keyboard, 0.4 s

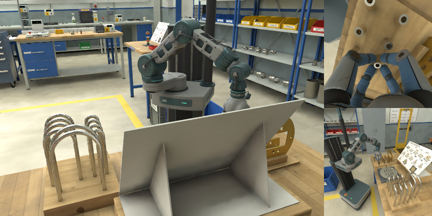R 304 521 1012, 0 100 0, 2 0 -100, 19, tips 0 -18 158, 20 0 158, 0 20 158, -20 0 158. Base. Camera 561, -1 37 93, 100 2 0

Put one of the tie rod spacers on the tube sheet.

> x19 thumb 0 13 -6 index -17 0 -9 middle 0 -16 -9 ring 17 0 -9
